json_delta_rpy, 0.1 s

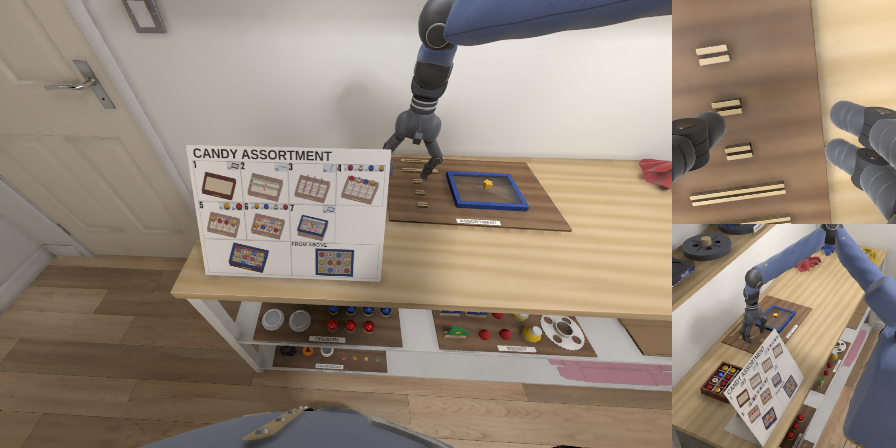R 776 -126 96, 1 2 -100, 18 98 2, 74, tips 0 -54 177, 15 42 178, -15 43 178. Base. Camera 135 5 554, 66 8 -75, 11 -99 0

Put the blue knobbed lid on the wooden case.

{"arm": {"position": {"x": 2.2, "y": -26.0, "z": -0.7}, "grip": 0.35, "thumb": {"thumb_x": 0.0, "thumb_y": 4.7, "thumb_z": 0.0}, "index": {"index_x": 0.0, "index_y": -3.6, "index_z": 0.0}, "middle": {"middle_x": 0.0, "middle_y": -3.8, "middle_z": 0.0}}}
